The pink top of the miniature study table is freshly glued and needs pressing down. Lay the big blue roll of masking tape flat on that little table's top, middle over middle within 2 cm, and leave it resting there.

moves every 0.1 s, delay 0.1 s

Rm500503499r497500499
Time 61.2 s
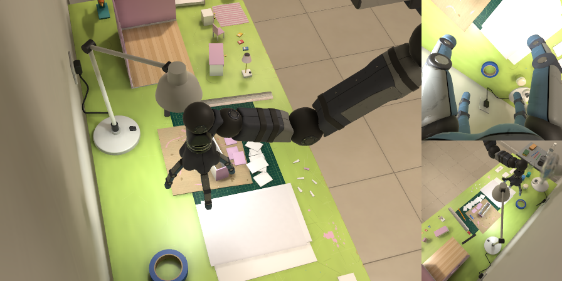C554 R491804436500600500526500404150t500414647i586500647m500586647r414500647e554761445

Rm500516492r484500492
hold
Rm500512493r488500493
hold
hold
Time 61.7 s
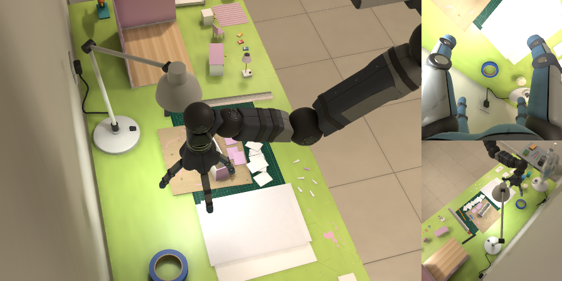C554 R491804436500600500526500404150t500414647i586500647m500600639r400500639e554761445

hold
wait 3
R498501499500504501500
R497503498500508502500
R495505497499511503500
R494506496499514504500
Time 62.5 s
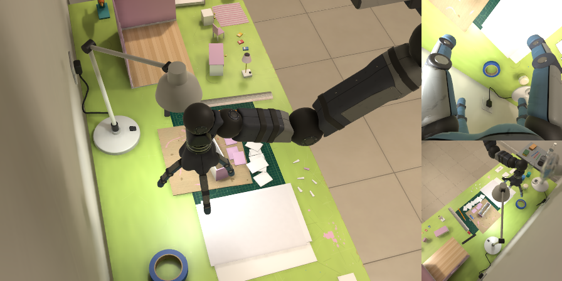C554 R490805435498600500518500402150t500414647i586500647m500601638r399500638e555761445

R494507495499516504500
R494507495498517504500
R493506495497518504500
R493506494497518504500
R493507494497517505500
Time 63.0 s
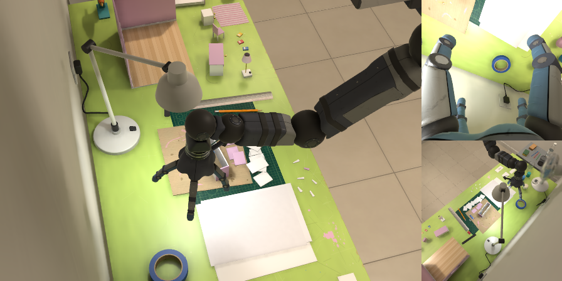C554 R486808433490600498486497401150t500414647i586500647m500601638r399500638e556763444

R493507495497517505500
R494506495497517504500
R494505494496517504500
R494506494496517504500
R493506495496517504500
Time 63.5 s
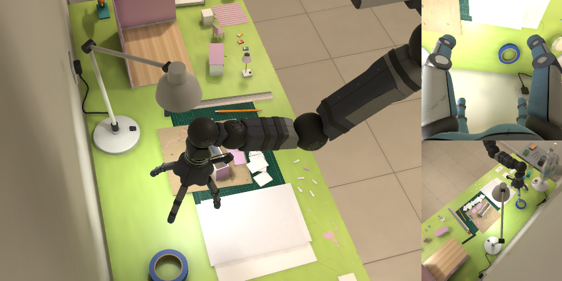C554 R482812429481598496455488411150t500414647i586500647m500601638r399500638e558764444

R493505495495517504500
R494505494494517504500
R495505494494517503500
R495505494495516503500
R494505494494516504500
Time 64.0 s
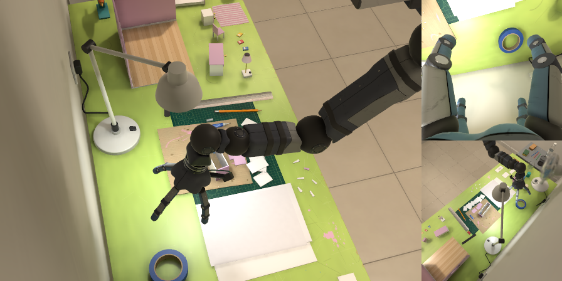C554 R479814427474596494432478430150t500414647i586500647m500601638r399500638e560765443

R495505495494517504500
R495504494494517503500e503503501
R494504494493516503500e503503503
R495504495493516503500
R496504494492516503500
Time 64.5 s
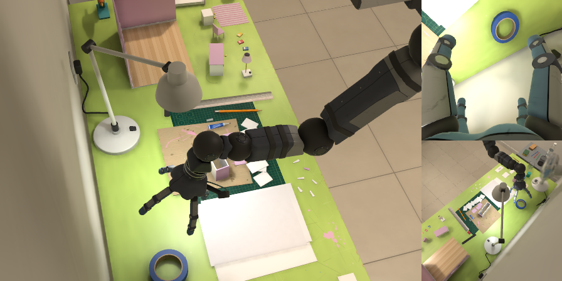C554 R475817424466594493416466458150t500414647i586500647m500601638r399500638e562767442

R495504494492516503500
R495503494492516503500
R495503493491515503500
R496503494491515503500
R496503495491515503500
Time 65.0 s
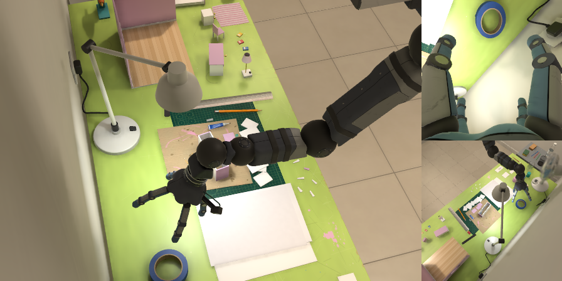C554 R472819420458590490410457495150t500414647i586500647m500601638r399500638e564769442

R496503493491515503500
R496503495491515502500
R496503494490515502500
R496503495490515502500
R497502494489515502500
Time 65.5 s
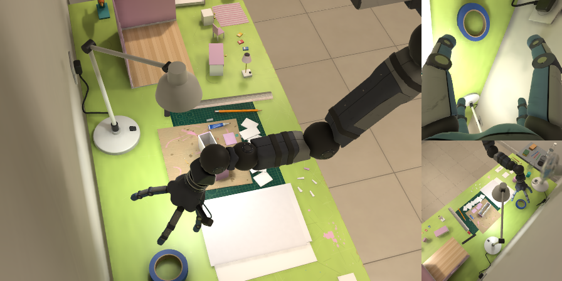C554 R470821416450586487415455529150t500414647i586500647m500601638r399500638e566770441

R497502494489514502500
R497502494489514502500
R497502494489514502500
R497502494489514502500
R498501495488514501500
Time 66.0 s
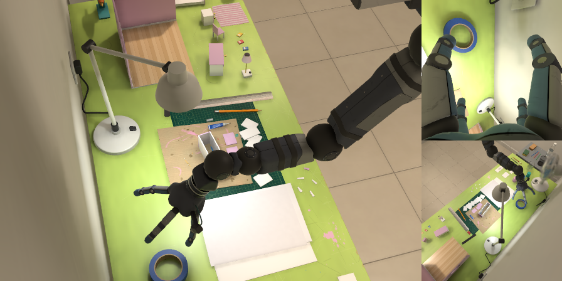C554 R468822413444581484429462560150t500414647i586500647m500601638r399500638e568771441

R498501495488513501500
R498501495488513502500
R498501494488513501500
R498501494488513501500
R497501494487513501500
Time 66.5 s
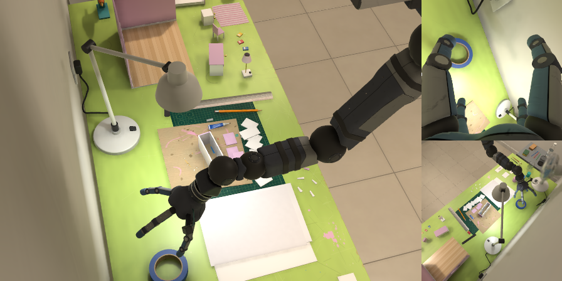C554 R466822410438576482449478583150t500414647i586500647m500601638r399500638e570773441

R499501494487512501500
R499500495487512501500
R499501495486512501500
R499501495486512501500
R499500495486511500500
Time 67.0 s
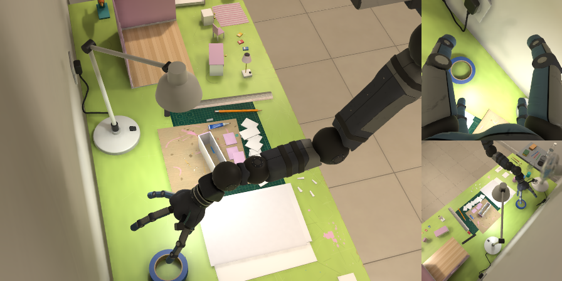C554 R465822407432570478471501596150t500414647i586500647m500601638r399500638e572774440

R499500494486511500500
R499500495486511500500
R500500495486511500500
R500500495486510500500
R500500495485510500500
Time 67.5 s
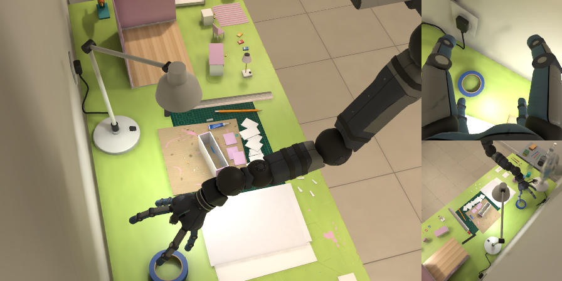C554 R465822404427563476491527596150t500414647i586500647m500601638r399500638e574775440

R500499495485510500500
R500499495485510500500
R500499495487509499500
R501500496489507499500
R500500497491505500500
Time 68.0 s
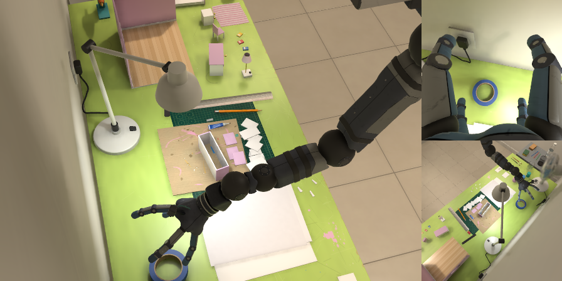C554 R465821401423557473509552585150t500414647i586500647m500601638r399500638e576776440

R501500498493504500500
R500499499496502500500
hold
hold
hold
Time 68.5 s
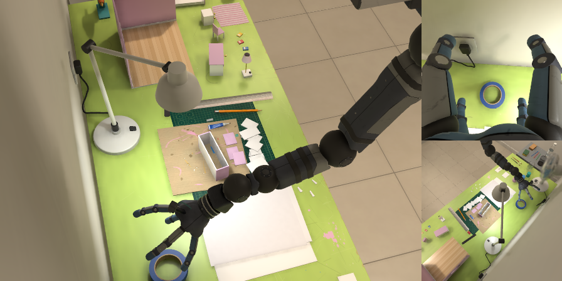C554 R465821400421555472513559580150t500414647i586500647m500601638r399500638e576776440

hold
R500504500e500503500
R500511500e500510500
R500517500e500517500
R500522500e499520500
R500524500e499520500
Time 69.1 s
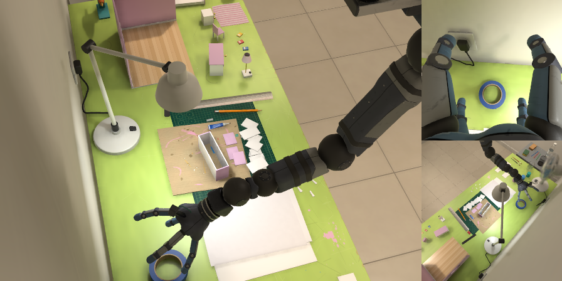C554 R465829400421555472513559580150t500414647i586500647m500601638r399500638e576783440

R500523500e499520500
R500521500e500520500
R500519500e500520500
R500520500e500520500
R500520500e500520500
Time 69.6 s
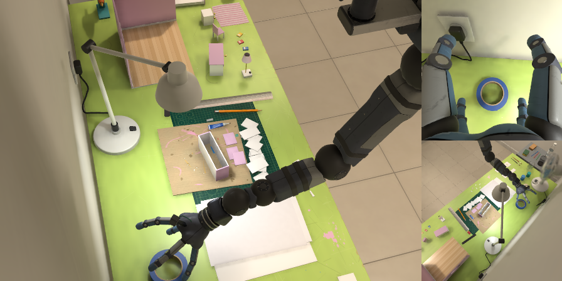C554 R465841400421555472512559580150t500414647i586500647m500601638r399500638e576794440

R500520500e500520500
R500519500e500520500
R500516500e501520500
R500510500e501518500
R500504500
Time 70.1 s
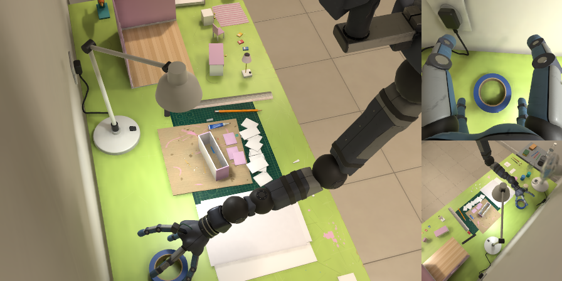C554 R465850400421555472513559580150t500414647i586500647m500601638r399500638e576804440

hold
hold
hold
hold
R495508499
R490516498
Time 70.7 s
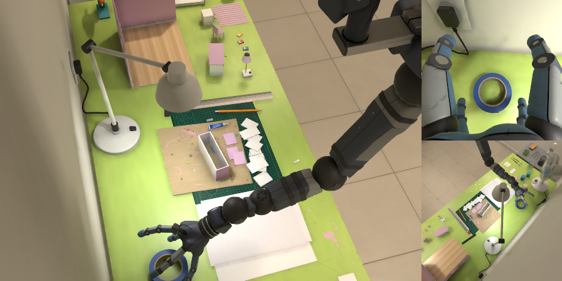C554 R465850400421555472512559580150t500414647i586500647m500601638r399500638e575804440

R490517497
R493516498
R496512499
R497507499
R499504500
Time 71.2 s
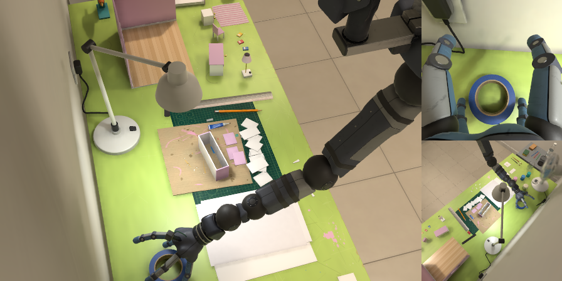C554 R460858399421555472512559580150t500414647i586500647m500601638r399500638e568799438

hold
R500500500
hold
Rm500493504r507500504
Rm500488506r512500506
Rm500487507r513500507
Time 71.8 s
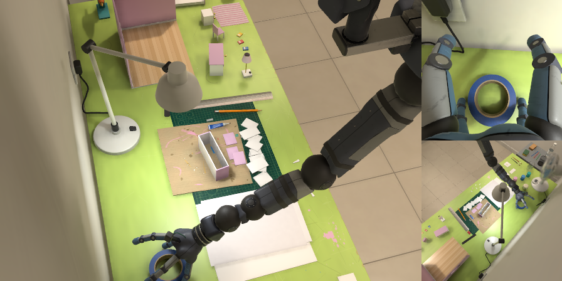C554 R460859399421555472512559580150t500414647i586500647m500599640r401500640e568799437

Rm500486506r514500506
Rm500488505r512500505
Rm500490503r510500503
Rm499488504r512501504
Rm497487504r513503504
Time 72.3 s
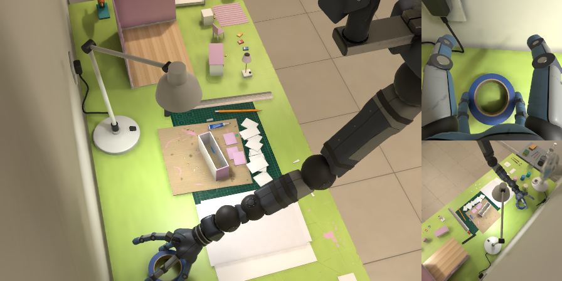C554 R460859399421555472512559580150t500414647i586500647m502584647r416498647e568799437

Rm496489504r511504504
Rm495491503r509505503
Rr508506502
hold
hold
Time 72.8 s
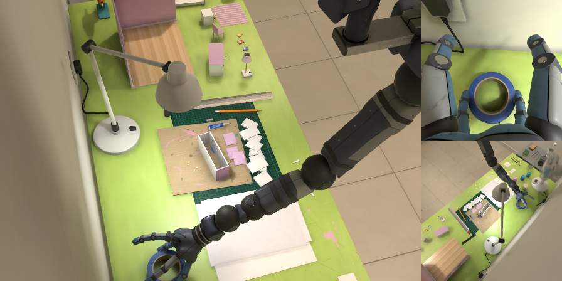C554 R460859399421555472512559580150t500414647i586500647m503582648r418497647e568799437

R500492500500501500500
R499482501500503500500
R500472504500504500500
R501464507500504500500
R502459513500504500500
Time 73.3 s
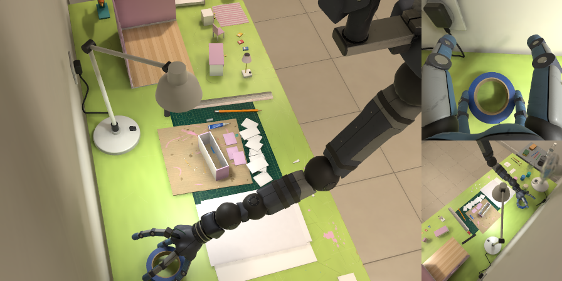C554 R460849400420555475516559579150t500414647i586500647m503582648r418497647e573802438

R503458520500505500500
R504463529500505500500
R505469536500505500500
R506477542500506500500
R507484544500506500500
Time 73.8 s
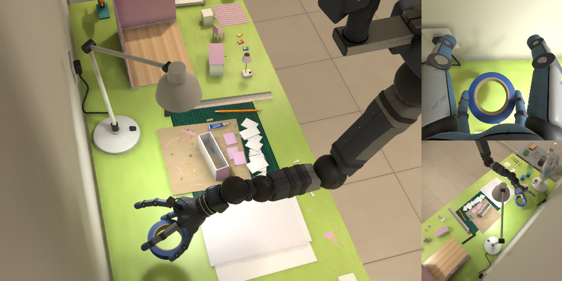C554 R463829415418555482523559577150t500414647i586500647m503582648r418497647e578806444

R507491541500505500500
R505496534500504500500
R502498519
hold
hold
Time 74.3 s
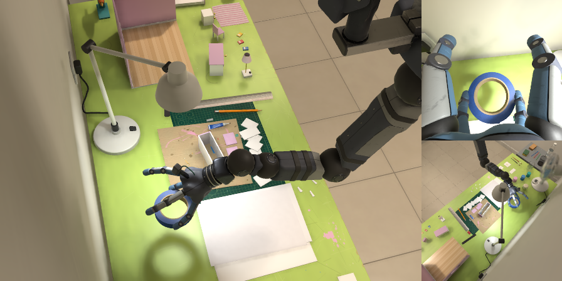C554 R465826432417555488529559575150t500414647i586500647m503582648r418497647e581808449

hold
hold
B499496499
B496490498
B493483497
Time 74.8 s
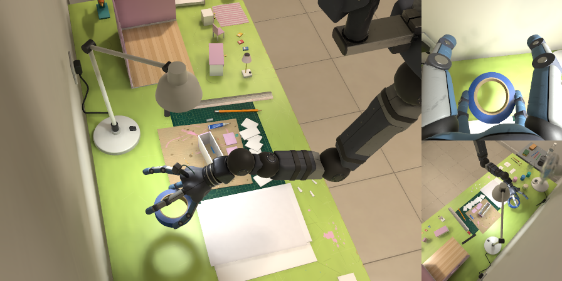C554 R465826434417555488529559575150t500414647i586500647m503582648r418497647e581808451

B490477496
B487470495
B484464494
B482458493
B480453492
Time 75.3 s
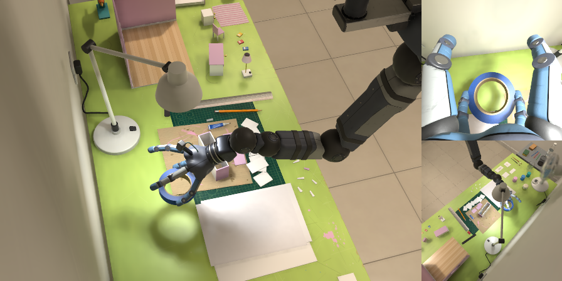C554 R468826456417555490530559575150t500414647i586500647m503582648r418497647e584808471

B478449491
B476446490
B475442489
B474439489
B473437489
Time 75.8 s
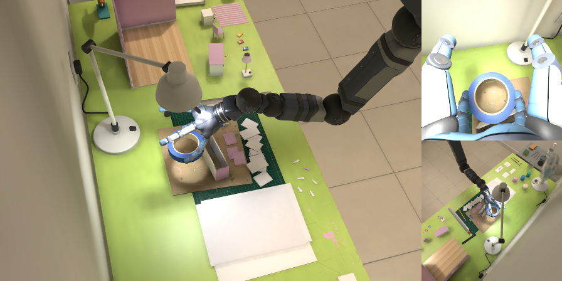C554 R473826496417555493533559573150t500414647i586500647m503582648r418497647e590808505

B472436489
B472436488
B472436488
B473437489
B473439489
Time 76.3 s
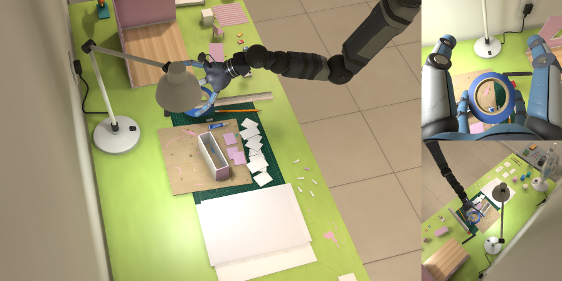C554 R481826540417555497536559572150t500414647i586500647m503582648r418497647e598808545

B474441489
B476444490
B478448491
B480453492
B482458492
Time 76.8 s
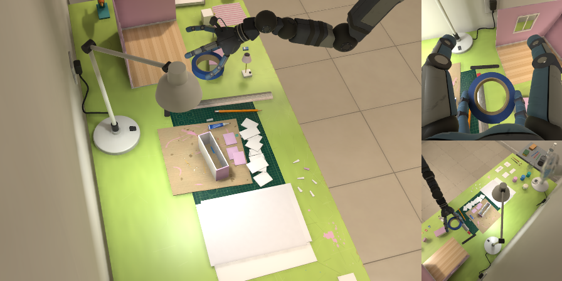C554 R489826578417555500539559570150t500414647i586500647m503582648r418497647e607808578

B484463493
B486469495
B489475496
B492482497
B496489498
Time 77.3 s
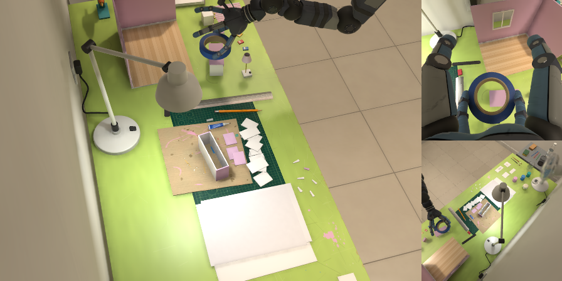C554 R494826597417555502540559570150t500414647i586500647m503582648r418497647e611808593

B498495499
hold
hold
hold
hold
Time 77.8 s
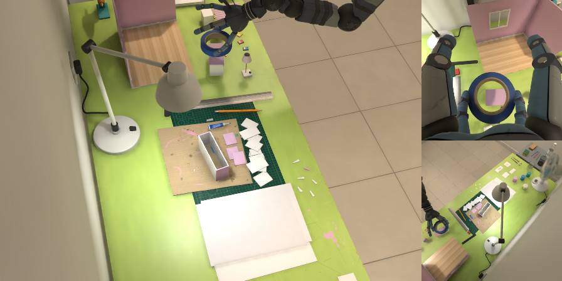C554 R495826599417555502541559570150t500414647i586500647m503582648r418497647e612808597

hold
R500504506500501500500
R500510512500502500500
R501519516500503500500
R501526516500503500500
R501526512500502500500
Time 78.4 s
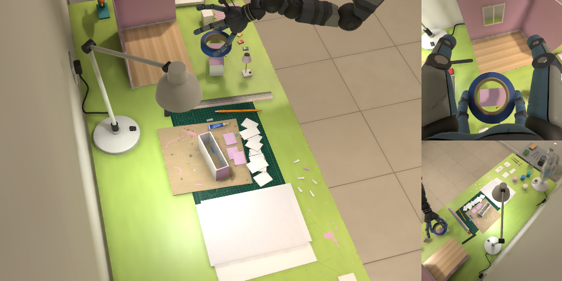C554 R495834605417555505543559568150t500414647i586500647m503582648r418497647e614809598

R500523506500501500500
R500518503
R501513502
R501509500
R500506499
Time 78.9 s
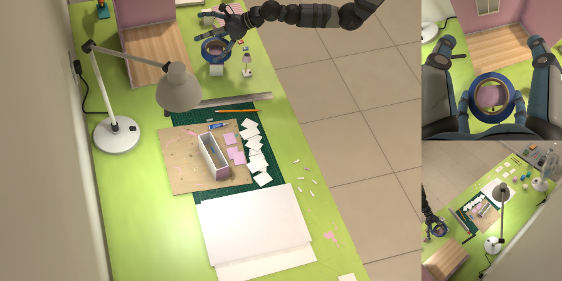C554 R495843607417555506544559567150t500414647i586500647m503582648r418497647e614809599

hold
hold
R500500500
hold
Rm500503500r497500500
Rm500514494r486500494
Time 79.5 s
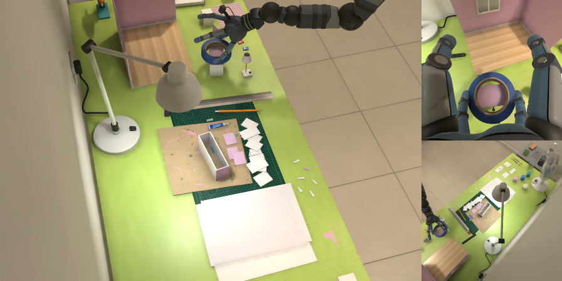C554 R495844607417555506544559568150t500414647i586500647m503582648r418497647e614809598

hold
Rm499513493r487500493
Rm498511494r488502493
Rr493502496
Rm498504497r496502498
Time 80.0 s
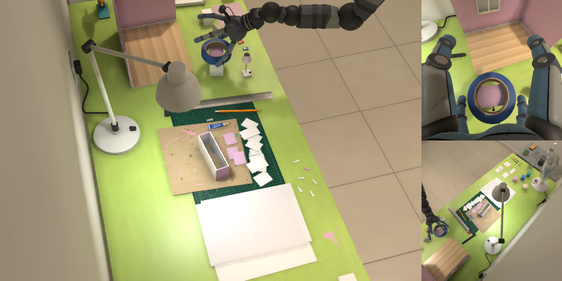C554 R495844607417555506544559567150t500414647i586500647m502599640r400498639e614809598

Rr499502500
Rm499500500r500501500
hold
hold
R503492500
R506482500500500501500
